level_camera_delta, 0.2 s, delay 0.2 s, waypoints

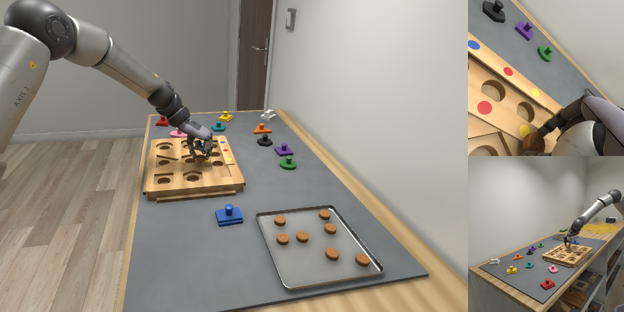R -81 383 692, 1 100 0, 99 -1 -12, 12, tips 13 21 104, 12 55 106, 6 38 54, -8 35 49. Base. Camera 1250, 2 48 88, 100 -3 0

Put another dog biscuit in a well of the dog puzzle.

R464501529500500500488t500509498i501491498m500500500r500500500 B500500501
